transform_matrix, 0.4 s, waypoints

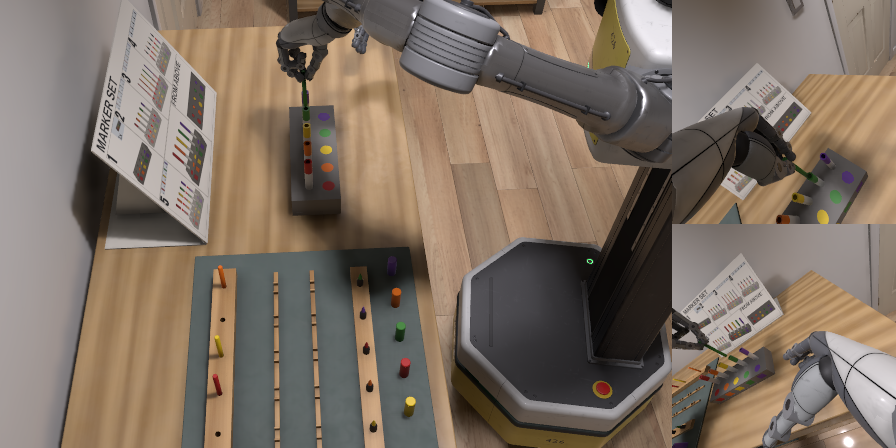R 526 -187 139, -2 90 -43, 91 -16 -38, 104, tips 9 -10 133, 25 112 135, 6 113 135, -11 113 131. L 661 17 209, 1 1 -100, -98 20 -1, 0, tips 17 -43 134, 26 -57 135, 7 -56 135, -11 -44 67. Base. Camera 460 1104 1145, 8 -62 -78, -99 -13 0
right matrix: 0.410 0.912 -0.017 0.526 0.394 -0.161 0.905 -0.187 0.823 -0.378 -0.425 0.139; gripper: 0.104; thumb: 0.009 -0.010 0.133; index: 0.025 0.112 0.135; middle: 0.006 0.113 0.135; ring: -0.011 0.113 0.131
left matrix: -0.197 -0.980 0.007 0.661 -0.980 0.197 0.005 0.017 -0.007 -0.005 -1.000 0.209; gripper: 0.000; thumb: 0.017 -0.043 0.134; index: 0.026 -0.057 0.135; middle: 0.007 -0.056 0.135; ring: -0.011 -0.044 0.067
base: 0.000 0.000 0.000

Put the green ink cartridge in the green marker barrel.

right matrix: 0.409 0.912 -0.016 0.526 0.395 -0.161 0.905 -0.187 0.822 -0.377 -0.426 0.139; middle: 0.007 0.113 0.135
left matrix: -0.194 -0.981 0.005 0.659 -0.981 0.194 0.006 0.015 -0.007 -0.004 -1.000 0.201; thumb: 0.018 -0.047 0.133; index: 0.025 -0.054 0.134; middle: 0.006 -0.054 0.134
